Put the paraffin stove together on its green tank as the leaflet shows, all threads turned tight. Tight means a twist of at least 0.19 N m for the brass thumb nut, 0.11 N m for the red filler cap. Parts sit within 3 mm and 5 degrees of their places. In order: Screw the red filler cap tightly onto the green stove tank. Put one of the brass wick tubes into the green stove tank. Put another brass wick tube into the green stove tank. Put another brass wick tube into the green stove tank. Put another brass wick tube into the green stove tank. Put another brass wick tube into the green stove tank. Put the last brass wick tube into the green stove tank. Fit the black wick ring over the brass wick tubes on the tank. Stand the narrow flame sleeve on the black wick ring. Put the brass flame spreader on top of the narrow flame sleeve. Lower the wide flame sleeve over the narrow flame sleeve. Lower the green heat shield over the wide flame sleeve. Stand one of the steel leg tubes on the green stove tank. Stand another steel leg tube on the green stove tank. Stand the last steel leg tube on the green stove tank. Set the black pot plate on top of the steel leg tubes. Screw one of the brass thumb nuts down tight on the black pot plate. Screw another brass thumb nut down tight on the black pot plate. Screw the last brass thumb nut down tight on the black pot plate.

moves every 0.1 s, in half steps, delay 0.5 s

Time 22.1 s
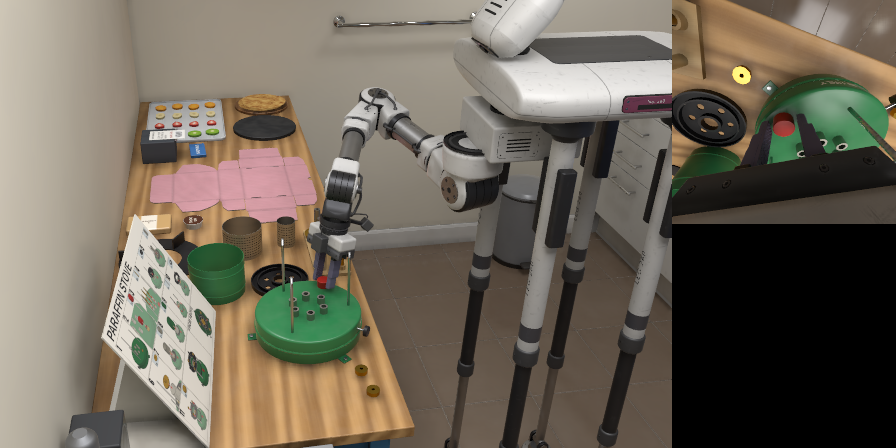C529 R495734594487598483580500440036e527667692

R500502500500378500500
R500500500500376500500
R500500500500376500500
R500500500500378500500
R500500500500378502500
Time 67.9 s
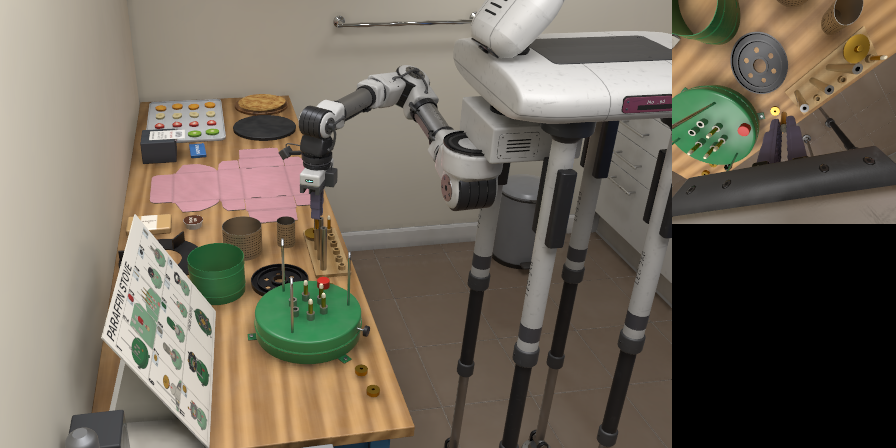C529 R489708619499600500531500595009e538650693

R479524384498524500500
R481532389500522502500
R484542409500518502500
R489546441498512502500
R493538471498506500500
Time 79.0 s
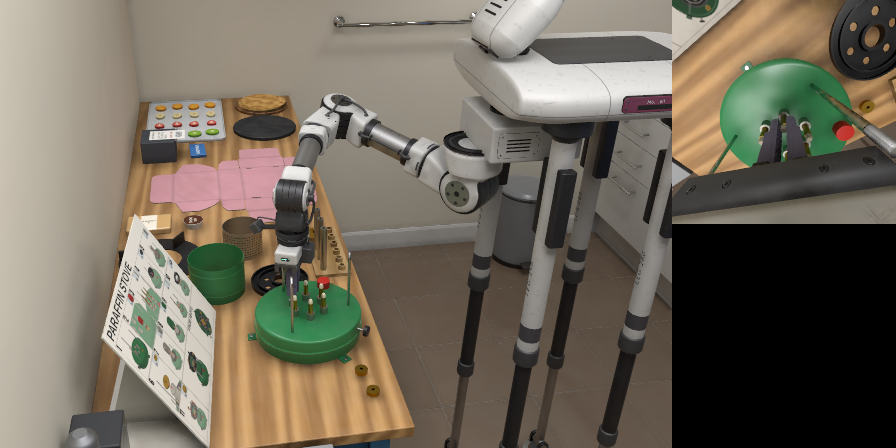C529 R479728575499600499519501598009e501659663

hold
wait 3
R500492500
R498480500
R498472500
R500474500
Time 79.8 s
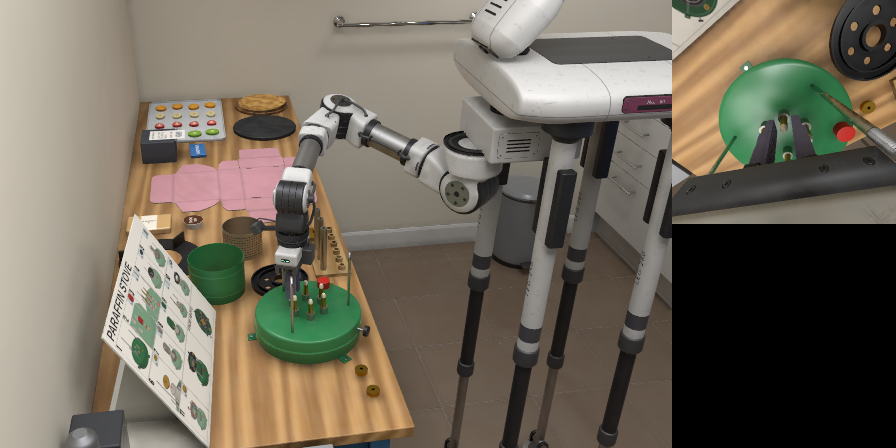C529 R479728575499600499519501598022e501659663

R500482500
hold
hold
R502500500
hold
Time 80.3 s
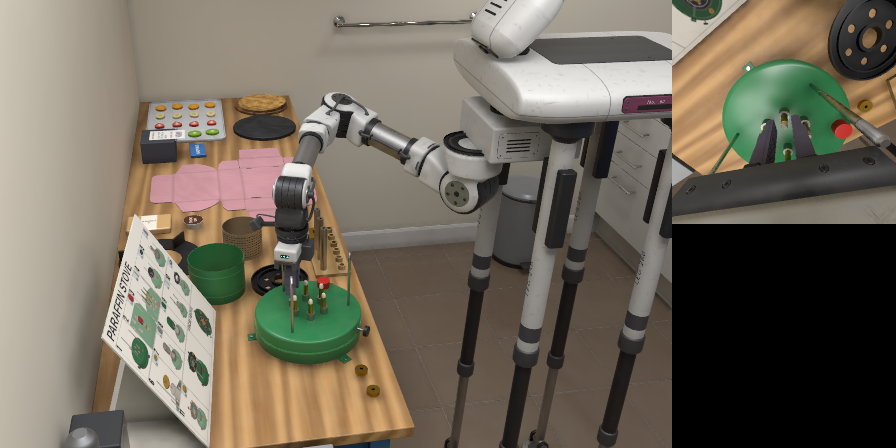C529 R479725575499600499519501598022e502657663

hold
hold
R498470504500500500538
R497438508500498500500
R494410521500496500500
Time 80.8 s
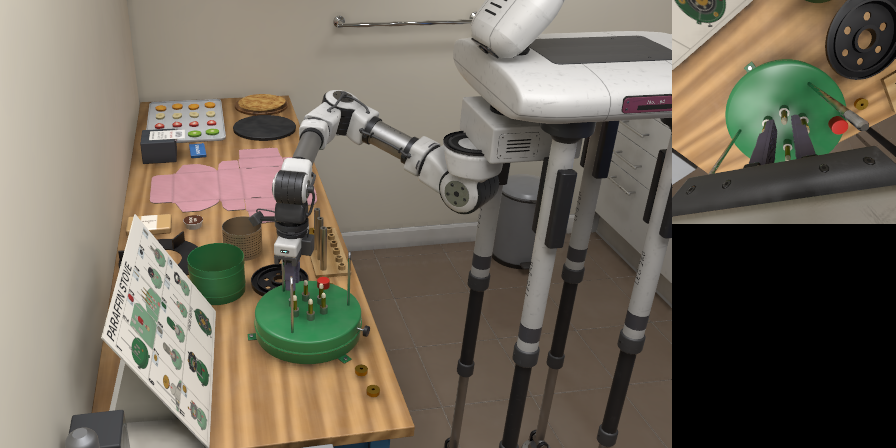C529 R479723575499600499519501598022e502657663

R492406537500492500500
R485414560502486500500
R481432579502480500500
R477456595500476498500
R476478603500474500500
R474502606500472500500
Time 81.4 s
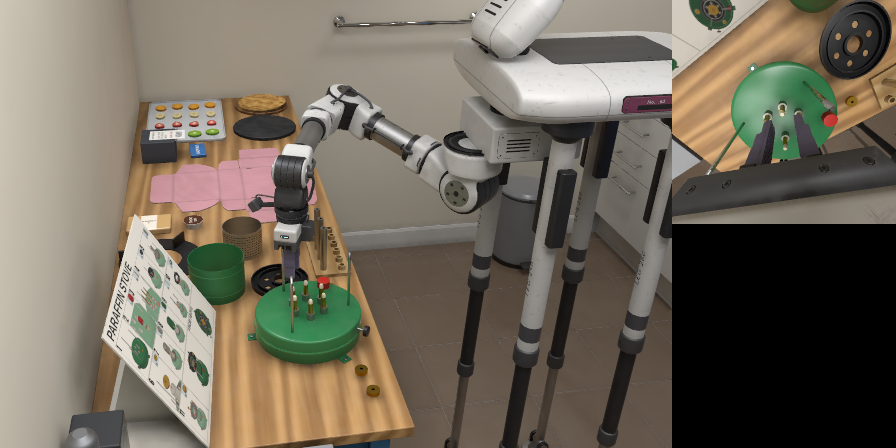C529 R479713577499600499518501598036e505652665

R473524602502474500500
R478552589502478500500
R482576574502482500500e531544539
R488594554500486500500
R490604537500490500500
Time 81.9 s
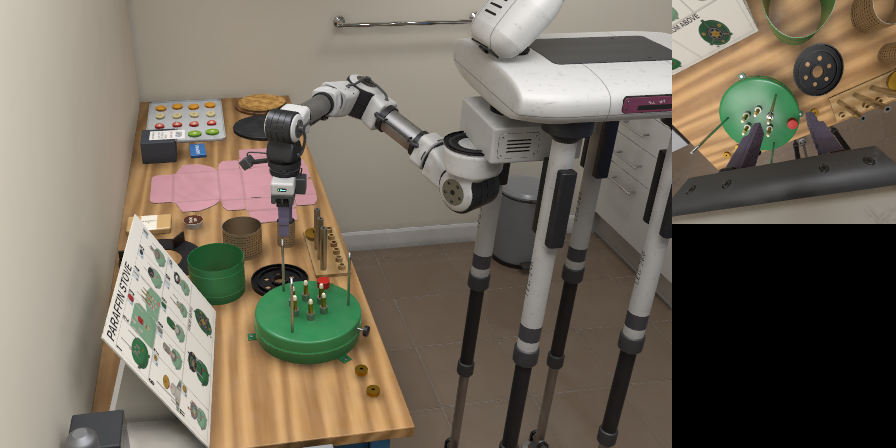C529 R474698597499600499501501600060e515652677

R494608521500494500500
R495608513500496500500
R499602506
R500592502
R500570500
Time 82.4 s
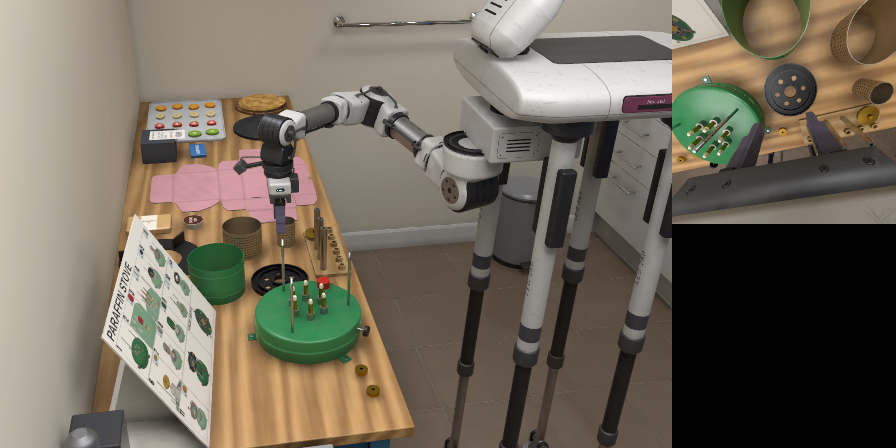C529 R468714618499600499482501598060e525666690

R500546498
R500522500
R500508500
hold
hold
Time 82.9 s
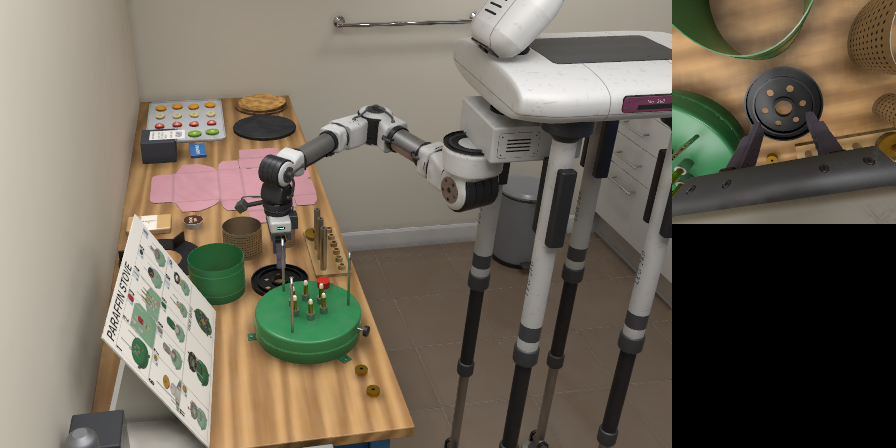C529 R467739621500600499479501598060e525678692

R500500500500486500500
R500502500500472500500
R500504500500462500500
R500506500500460500500
R500508500500460502500
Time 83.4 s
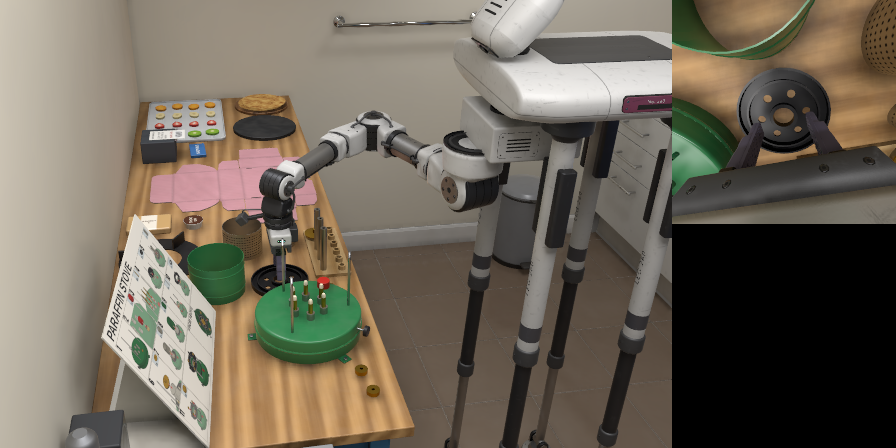C529 R467743621499600499479501598060e525679692

R500508500500460502500
R500510500500464500500
R500514500502472500500
R500522500500484500500
R500526500500492500500
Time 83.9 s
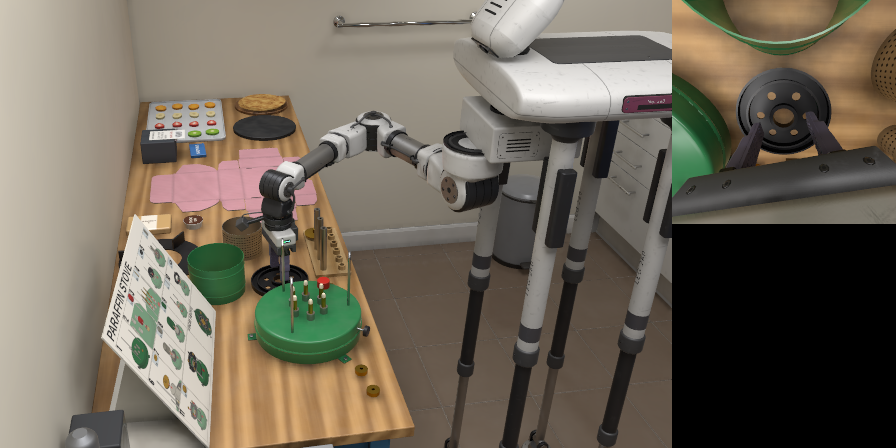C529 R467745621499600499452500587060e525680692

R500520500
hold
hold
hold
R500500500500500500460
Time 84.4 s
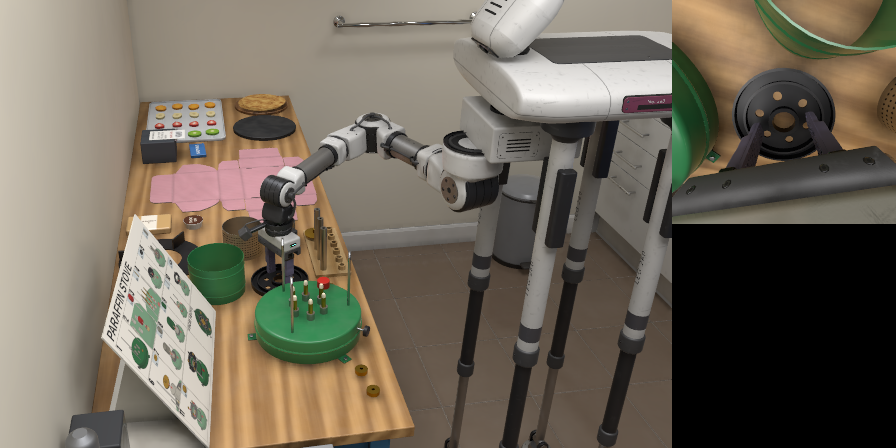C529 R467748621499600499435500576060e524681692

R500500500500500500460
R500500500500500500460
R500500500500500500460
R500500500500500500460
R500500500500500500490
R500486500500500500490
R500462500500500500490
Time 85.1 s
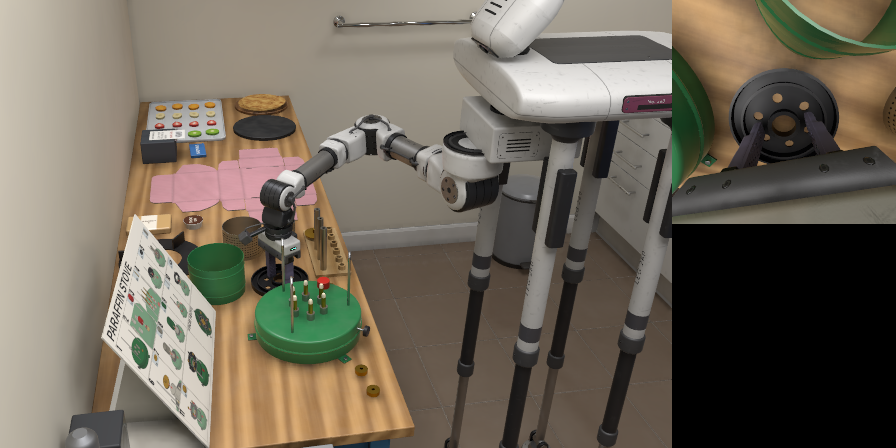C529 R467750620499600500434500575049e524682692

R500430502e502472500
R500402502
R500386500
R500380500
R502382498
R502382496
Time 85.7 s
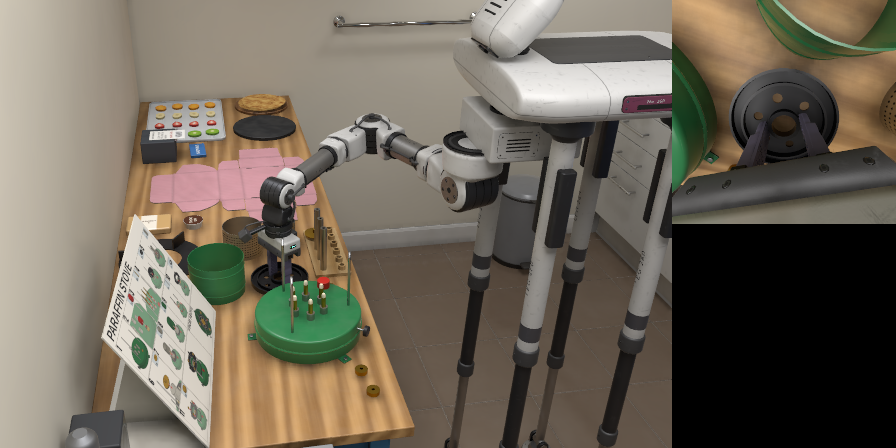C529 R467745620499600500434500575042e525679692

R506388481
R516396460
R527418435
R534442414
R539466399
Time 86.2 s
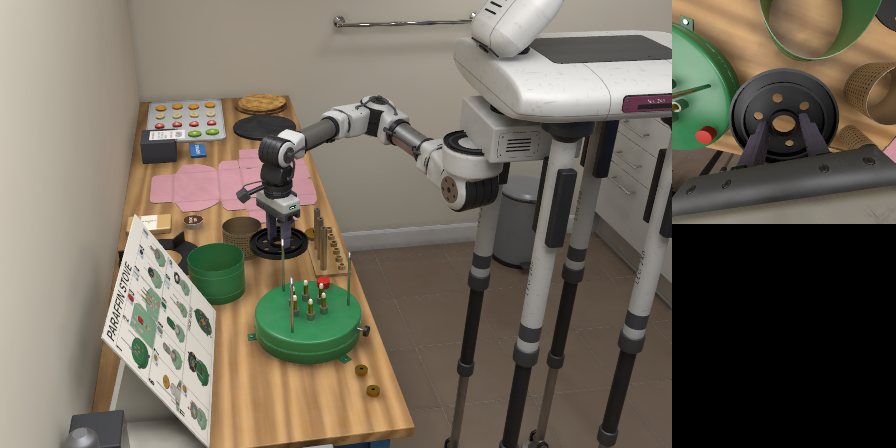C529 R468717620499600500434500575042e526665691

R542478393
R544486392
R544490392e458464434
R543502399
R538518407
